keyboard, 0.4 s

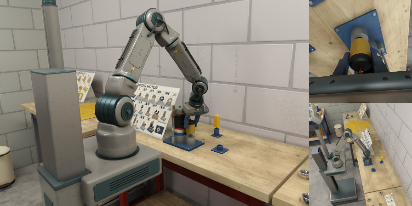R 169 390 1173, -15 94 30, -90 0 -43, 46. Base. Camera 500, -1 22 97, 100 3 0

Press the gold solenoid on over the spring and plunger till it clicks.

> f9 x10
